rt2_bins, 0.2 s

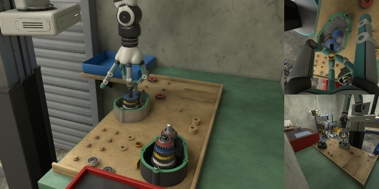R 426 -112 143, -1 0 -100, 61 -79 -1, 17, tips 0 -17 132, 100 -33 140, 9 13 132, -10 14 132, -100 -32 140. Base. Camera 527 -1002 527, -6 90 -43, 100 6 0

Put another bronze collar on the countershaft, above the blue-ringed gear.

0 129 128 123 126 126 128 251 128 128 128 128 128 128 128 128 128 128 128 128 128 128 128 128 128 128
